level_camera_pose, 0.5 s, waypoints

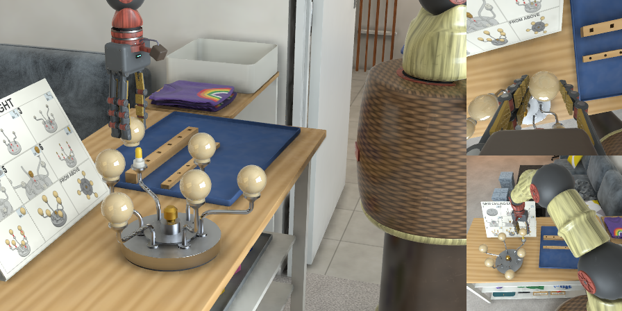R -211 532 1542, 0 100 -1, 50 1 86, 55. Base. Camera 1602, 0 36 93, 100 0 0
R447633635500600499550501586055 B500500500

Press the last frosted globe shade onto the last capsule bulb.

R451639633500600499550500586045
